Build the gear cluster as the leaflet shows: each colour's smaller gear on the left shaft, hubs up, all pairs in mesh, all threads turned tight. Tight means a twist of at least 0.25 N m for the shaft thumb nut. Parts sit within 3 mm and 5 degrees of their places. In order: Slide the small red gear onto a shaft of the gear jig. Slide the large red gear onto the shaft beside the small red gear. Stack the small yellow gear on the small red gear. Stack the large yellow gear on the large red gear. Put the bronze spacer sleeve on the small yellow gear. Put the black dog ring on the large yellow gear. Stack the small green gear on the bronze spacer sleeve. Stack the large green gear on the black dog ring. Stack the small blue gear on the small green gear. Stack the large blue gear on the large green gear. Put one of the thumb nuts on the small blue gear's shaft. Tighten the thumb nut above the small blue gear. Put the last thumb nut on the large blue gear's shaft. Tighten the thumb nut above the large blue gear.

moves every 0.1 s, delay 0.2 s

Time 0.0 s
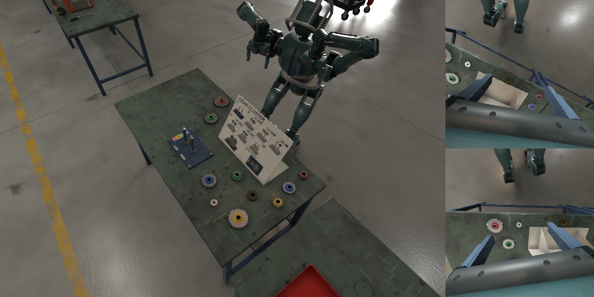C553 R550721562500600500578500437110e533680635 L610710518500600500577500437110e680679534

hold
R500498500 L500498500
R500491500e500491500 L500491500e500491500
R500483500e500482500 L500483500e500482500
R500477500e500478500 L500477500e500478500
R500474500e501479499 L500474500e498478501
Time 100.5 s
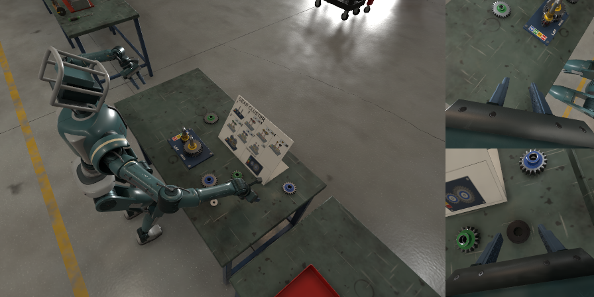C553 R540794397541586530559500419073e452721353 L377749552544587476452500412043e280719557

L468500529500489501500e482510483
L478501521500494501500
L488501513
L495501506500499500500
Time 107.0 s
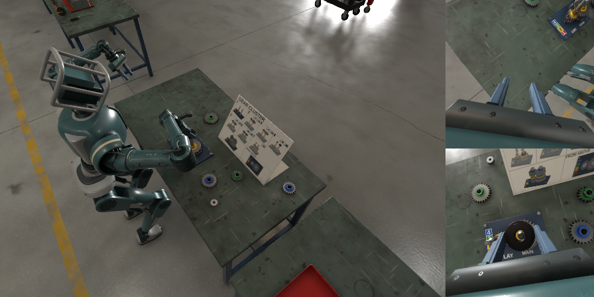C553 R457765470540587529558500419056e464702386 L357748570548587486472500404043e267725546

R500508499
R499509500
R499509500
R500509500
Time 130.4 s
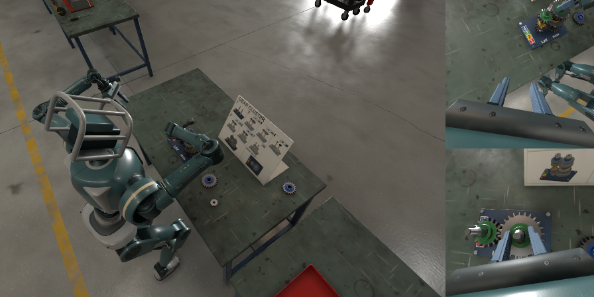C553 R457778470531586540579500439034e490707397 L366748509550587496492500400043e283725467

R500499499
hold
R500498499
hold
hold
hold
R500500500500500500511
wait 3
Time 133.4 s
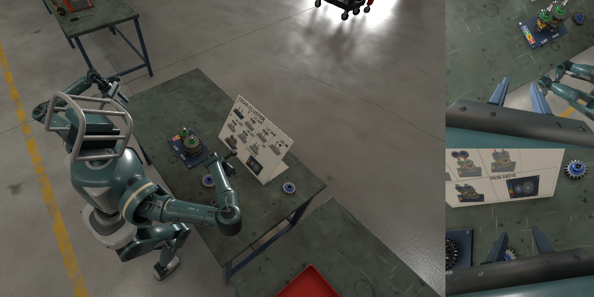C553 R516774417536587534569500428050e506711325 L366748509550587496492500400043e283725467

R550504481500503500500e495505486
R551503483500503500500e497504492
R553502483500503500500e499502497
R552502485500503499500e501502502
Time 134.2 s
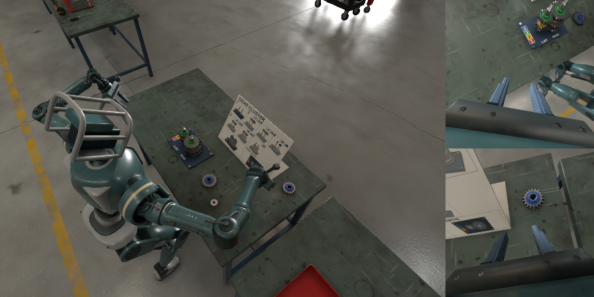C553 R559777403538587532563500423050e504713319 L366748509550587496492500400043e283725467

R552509502500503499500e510507537
R543518510500502500500e509512544
R532526517500502500500
R518526516499502499500
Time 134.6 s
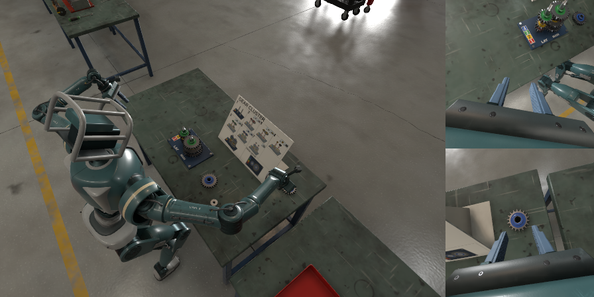C553 R583780402540587531560501420050e508715331 L366748509550587496492500400043e283725467

R506520511
R500511505
hold
hold
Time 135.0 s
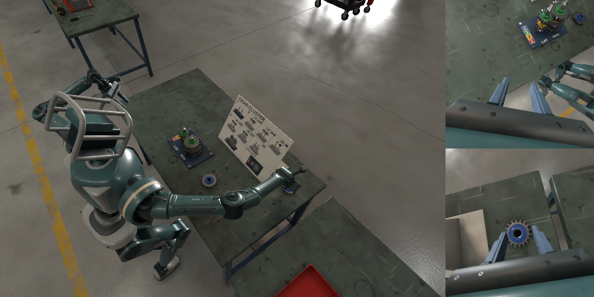C553 R590790408540587529559500419050e510722347 L366748509550587496492500400043e283724467

R500500501
hold
hold
R499507503
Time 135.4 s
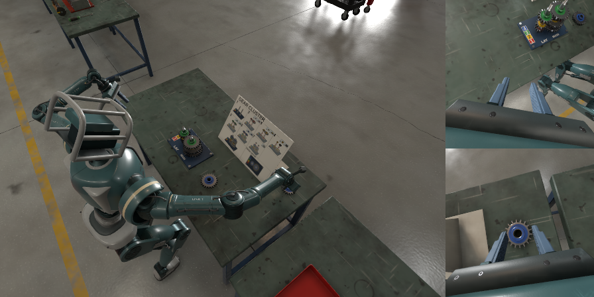C553 R590790408541587529559500419050e510722347 L366748509550587496492500400043e283724467

R499516507
R500520508
R500520505
R500515502
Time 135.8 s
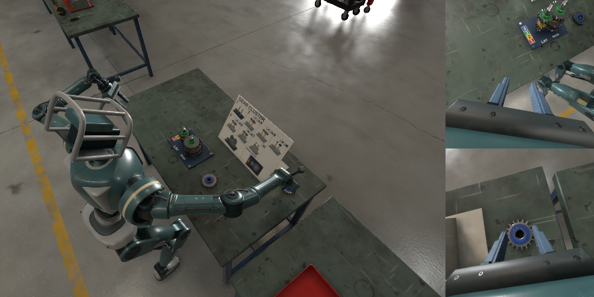C553 R589795410541587529559500419050e510724350 L366748509550587496492500400043e283724467

R500510501
hold
R500501500
hold
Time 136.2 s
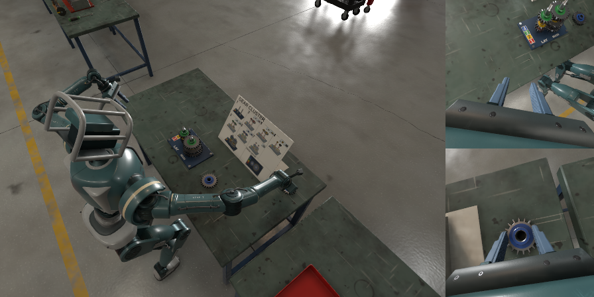C553 R589801411541587529559500419050e509728353 L366748509550587496492500400043e283724467

hold
R500500499500500500460
R500500499500500500460
R500500500500500500460
R500500500500500500462
hold
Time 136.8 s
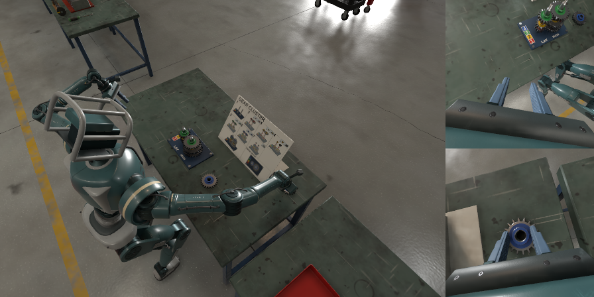C553 R589801411541587529559500419038e509729353 L366748509550587496492500400043e283724467

hold
R501498500
R502492498
R501481492
R495468484
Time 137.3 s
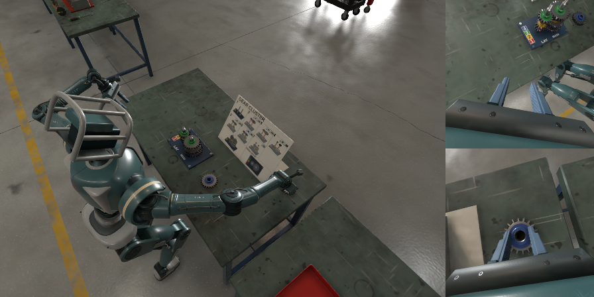C553 R589801411540587529559500419034e509729353 L366748509550587496492500400043e283724467

R484462477501499500500
R472463476501498500500
R462468479500498500500
R455472485500498500500
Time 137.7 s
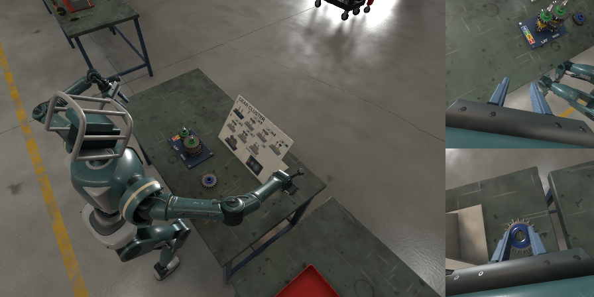C553 R585788403540587530559500420034e510720341 L366748509550587496492500400043e283724467

R452474490500498500500
R450476495500497500500
R450478501
R450479507501498501500e491497483
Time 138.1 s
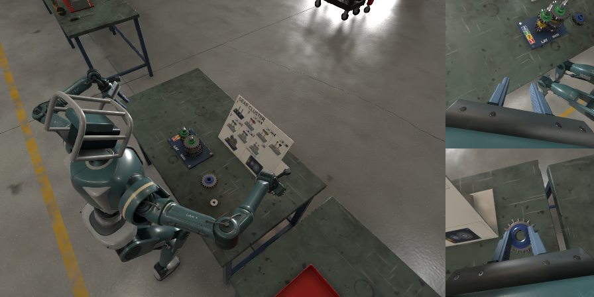C553 R565776397540587531562499421034e504714319 L366748509550587496492500400043e283724467

R449480513501498500500
R449482518500498500500
R451484522500497500500
R453484526
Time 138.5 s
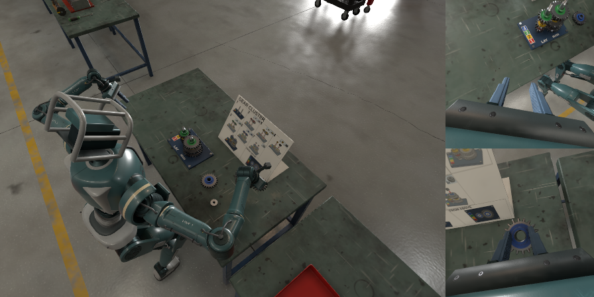C553 R540767401538587532564500424034e501713311 L366748509550587496492500400043e283725467

R454485530500498500500
R457488532500498500500e510482530
R458489535500497500500e510480535
R459490536e508479543
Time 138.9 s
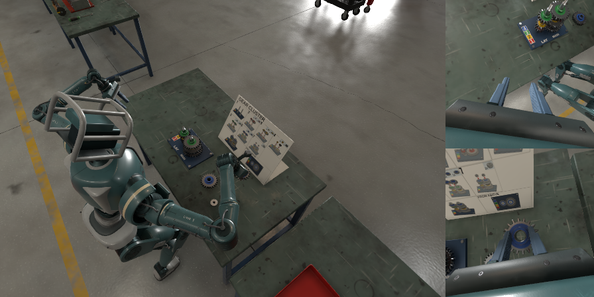C553 R522762412537587533567500426034e503710316 L366748509550587496492500400043e283725467

R460491538501498500500e506480546
R462492539501497500500e503483547
R463493540e499484552
R464494541500498500500e495486553
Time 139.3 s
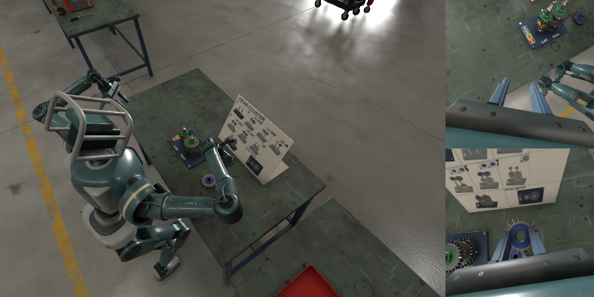C553 R504758428536586535569500428034e507701335 L366748509550587496492500400043e283725467

R465494542500498500500e492488552
R465495542501497500500e488491551
R465497542e485493550
R466497542501498500500e481496549
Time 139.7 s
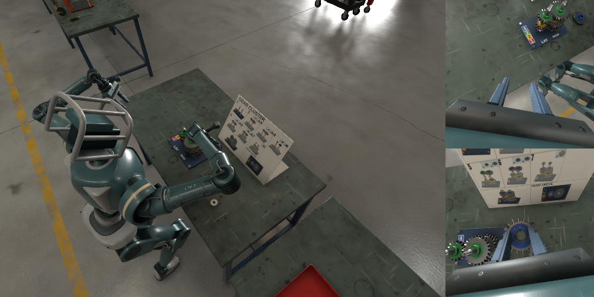C553 R488756447535587535571500430034e505695359 L366748509550587496492500400043e283725467

R466498542500498500500e478497547
R465499541500497500500
R464500540
R463501539501498500500
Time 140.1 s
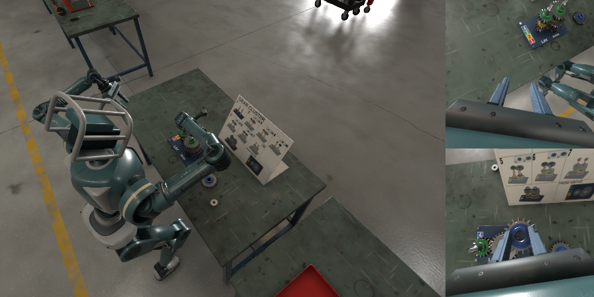C553 R473756465533587536574500432034e497693381 L366748509550587496492500400043e283725467

R461502536501498500500
R460503529501498499500
R463504520500498499500
R473502511
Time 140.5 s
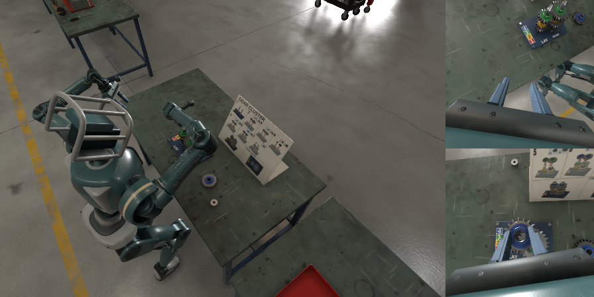C553 R456758482532587538576500435034e484695400 L366748509550587496492500400043e283725467

R484501503
R494500500
hold
hold
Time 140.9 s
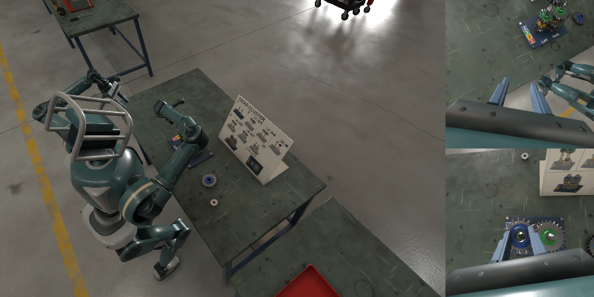C553 R445759486532587538576500436034e475697408 L366748509550587496492500400043e283725467

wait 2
R500501500501500500500
R499508499
R499513499
R499513500
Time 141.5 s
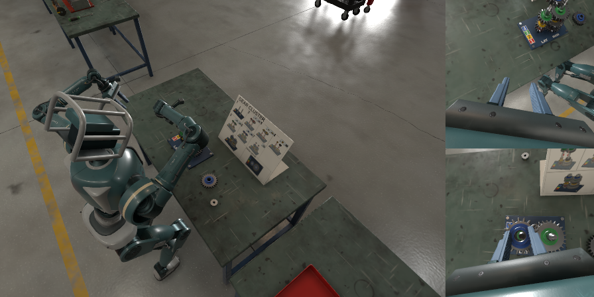C553 R445759486532587538576500436034e475697408 L366748509550587496492500400043e283725467

R499511500
R500510499
R500509499
R500508500
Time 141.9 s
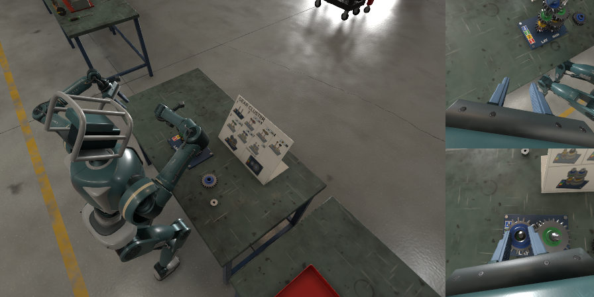C553 R445766486532586539576500436034e475701409 L366748509550587496492500400043e283725467

R500509500
R500509500
R500508499
R500506500
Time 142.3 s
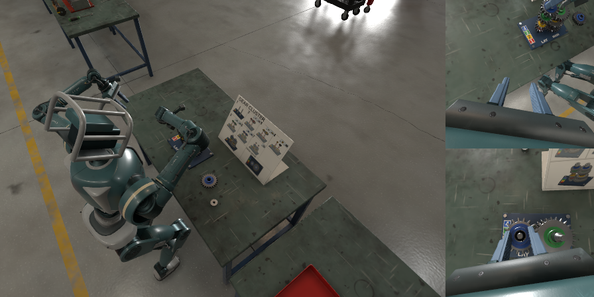C553 R445770486532586539577500436034e475703410 L366748509550587496492500400043e283725467

R500505500
hold
hold
R500499499
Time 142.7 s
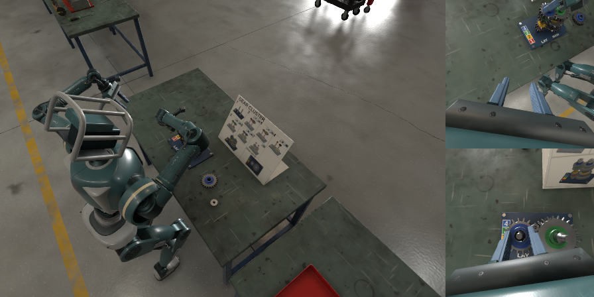C553 R445773486532586539576500436034e475704410 L366748509550587496492500400043e283725467

R500494499
R500485500
R500478500
R500485499
hold
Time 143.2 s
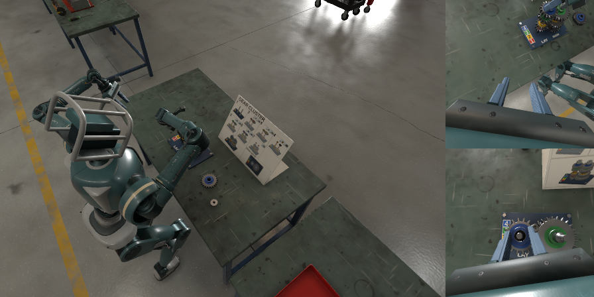C553 R445770486532587539577500436034e475703410 L366748509550587496492500400043e283725467

hold
R499498500
R498498500502500498500
R498498501504501497500
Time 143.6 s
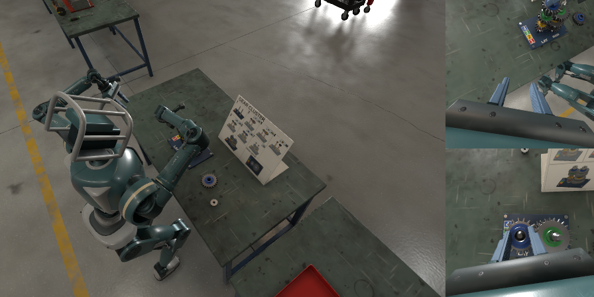C553 R445767486532586538576500436034e475701409 L366748509550587496492500400043e283725467

R499500500503500498500
R500503500
R500505500
R500505499
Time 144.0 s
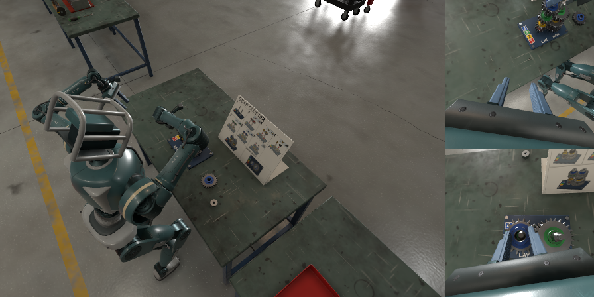C553 R445767486535584542576500436034e474701409 L366748509550587496492500400043e283725467

R499505499
R499505500
R499504500
R499504500
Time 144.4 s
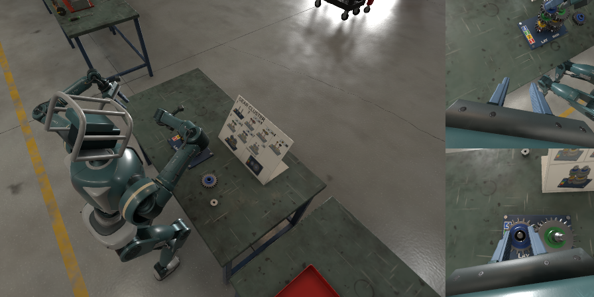C553 R445770486535584541576500435034e475702410 L366748509550587496492500400043e283725467

R499505500
R499505500
hold
hold
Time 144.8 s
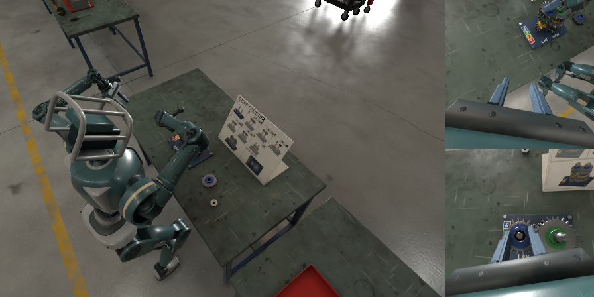C553 R445772486535584541576500435034e474703410 L366748509550587496492500400043e283725467

R499501500500500500511
hold
hold
hold
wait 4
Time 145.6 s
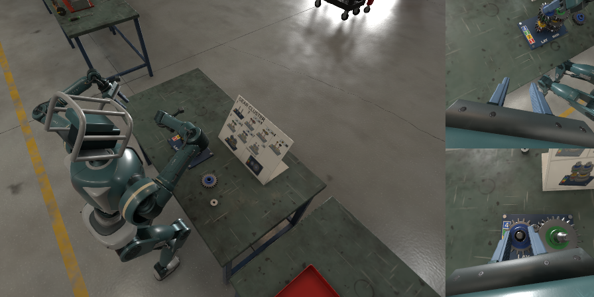C553 R445773486535584542576500435038e474704411 L366748509550587496492500400043e283725467

R501500499500500500505
R499497496
R496492492
R496486480
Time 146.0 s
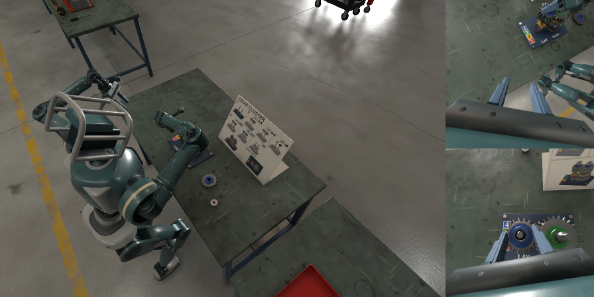C553 R445773486535584542576500435050e474704410 L366748509550587496492500400043e283725467

R499483467
R508488459500495500500e525483474
R518497456499488500500e535487463
R525506456499485501500e540495455
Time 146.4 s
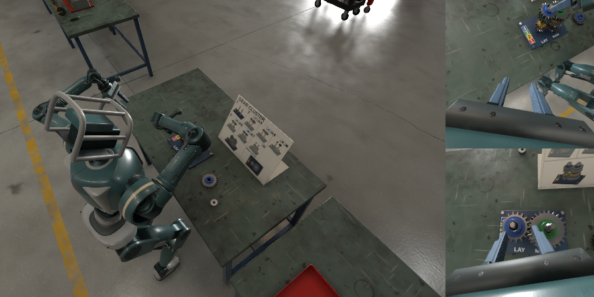C553 R443768477535584542576500436050e478699406 L366748509550587496492500400043e283725467

R528511457499483501500
R529515459498482500500
R530517461498483500500
R530518462498483500500e526508440
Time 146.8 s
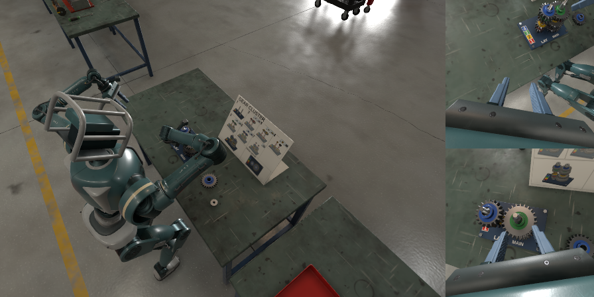C553 R453769458525584548589501453050e495696387 L366748509550587496492500400043e283725467

R530520463498483500500e519509440
R529521463498483500500e515513437
R529523462498483500500e510521435
R527524463499483500500e504529436
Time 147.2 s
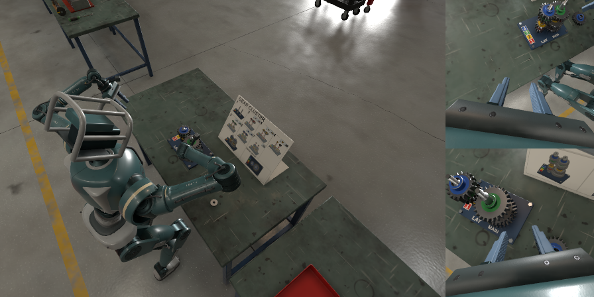C553 R467777441511585551598500479050e506701361 L366748509550587496492500400043e283725467

R524524465499484500500e498532441
R519520473499488500500e495523457
R512513482499493500500e495510476
R506507491499497499500e498503489
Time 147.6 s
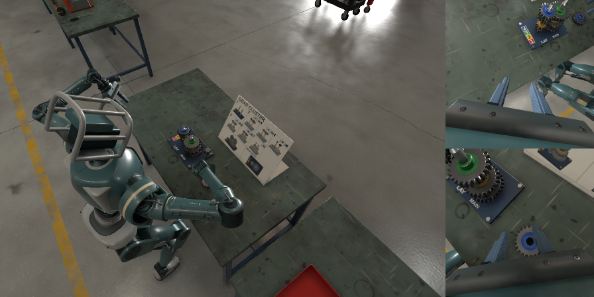C553 R478787425498586551600500504050e508713333 L366748509550587496492500400043e283725467

hold
hold
hold
R499508503
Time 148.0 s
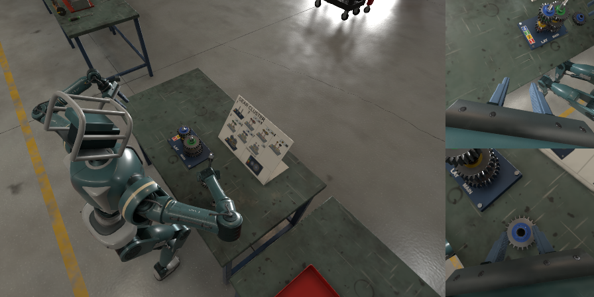C553 R482791420495586550599500511050e507716326 L366748509550587496492500400043e283724467

R498517505
R498520505
R499519503
R500514501
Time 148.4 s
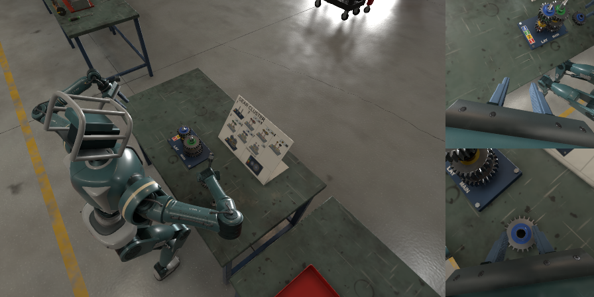C553 R481794421495587550599500511050e508717328 L366748509550587496492500400043e283724467

R500509500
R500504500
hold
hold
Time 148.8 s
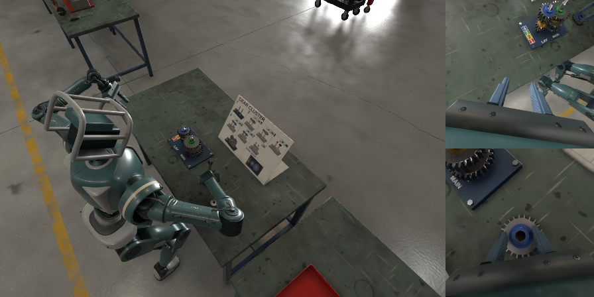C553 R481801422495586550599500510050e508720331 L366748509550587496492500400043e283724467

R500500500500500500460
R500500500500500500460
R500500500500500500460
R500500500500500500461
hold
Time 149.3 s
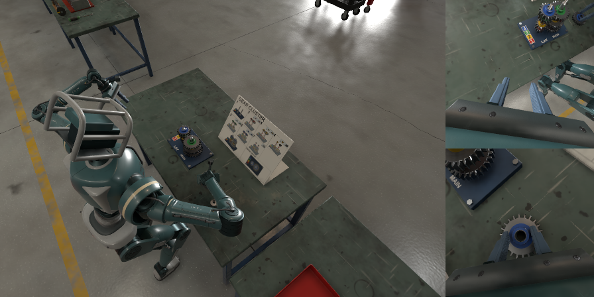C553 R481801422495586550599500511039e508720331 L366748509550587496492500400043e283724467

hold
R500497500
R500490500
R499477503
R497464507501501500500e499482498
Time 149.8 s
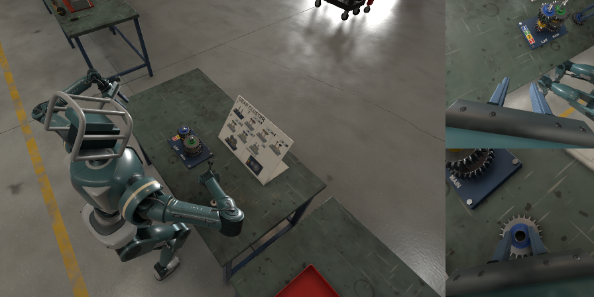C553 R481801422495587550599500510034e508720331 L366748509550587496492500400043e283724467

R495455510
R492453515500501500500
R489455521500502500500
R487458526501502500500
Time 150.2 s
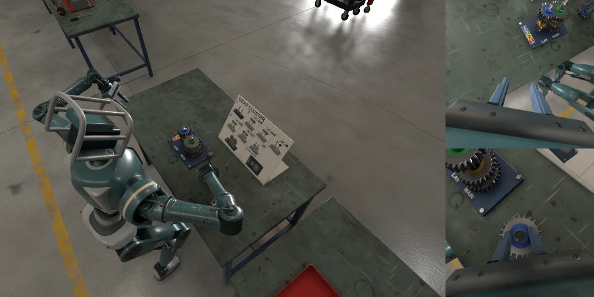C553 R480787424495587550600500509034e508714331 L366748509550587496492500400043e283725467

R485461530501502500500e499476532
R483465532
R482469535501501499500
R481473537501502500500
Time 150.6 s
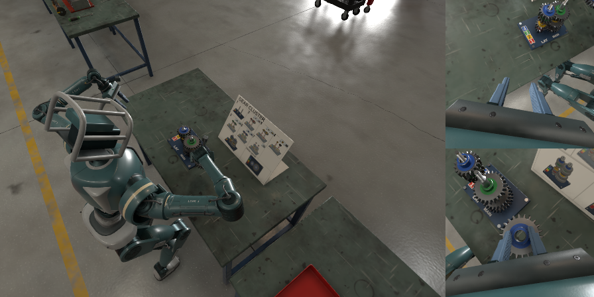C553 R474769435496587549600501507034e508704342 L366748509550587496492500400043e283725467

R480477539501502500500
R479481540e486485545
R478490540501501500500e484489544
R479498539501502500500e483496543
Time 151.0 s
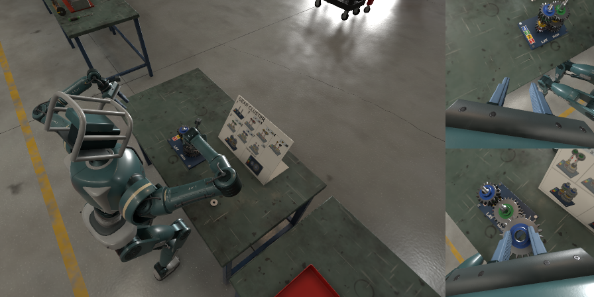C553 R466758451498587550600500504034e505697360 L366748509550587496492500400043e283725467

R484505531e486502535
R490507519e491504522
R496506508e496503510
R500502502
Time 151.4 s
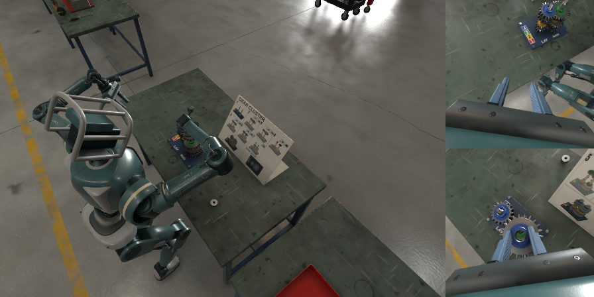C553 R457757468499587550600500502034e498694379 L366748509550587496492500400043e283725467

R501499500
hold
hold
R500501499
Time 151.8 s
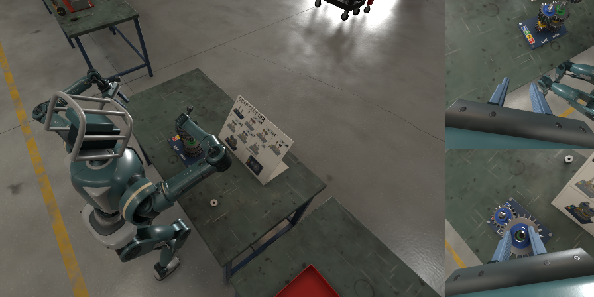C553 R456759471499587550600500502034e497695382 L366748509550587496492500400043e283724467

R500507499
R500511499
R500511499
R500510500
R500509500
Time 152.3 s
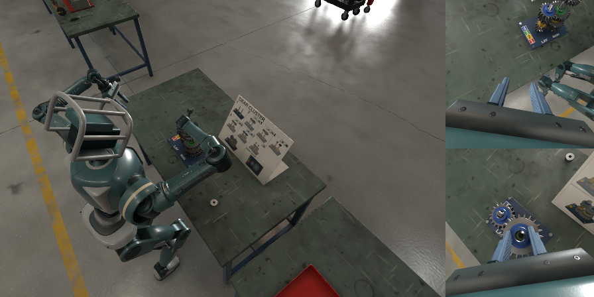C553 R456763470499587550600500502034e498697382 L366748509550587496492500400043e283724467

R500508499
R500508499
R499507499
R500508499
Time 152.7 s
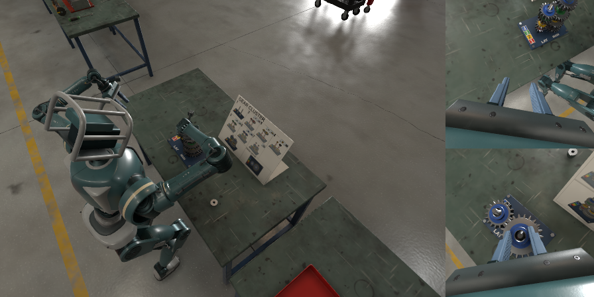C553 R456768470499587550600500502034e498700383 L366748509550587496492500400043e283724467

R500507499
R500506499
R500504499
hold
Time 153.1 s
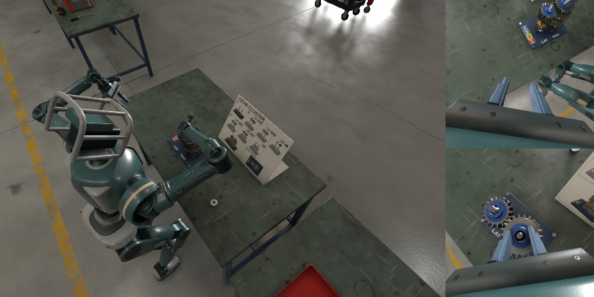C553 R456772470499586550600500502034e498702384 L366748509550587496492500400043e283724467

R500500499
hold
hold
R500498499
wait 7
R500500500500500500511
hold
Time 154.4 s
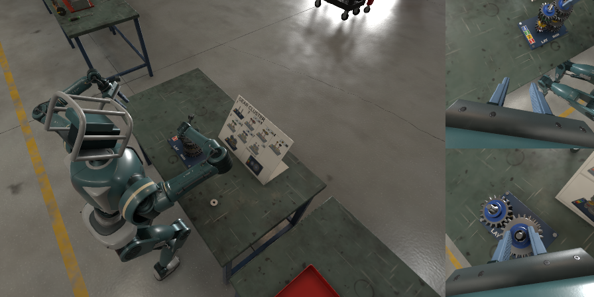C553 R456773470499587550600500502034e498703384 L366748509550587496492500400043e283724467

hold
hold
R500500498500500500508
R501498493
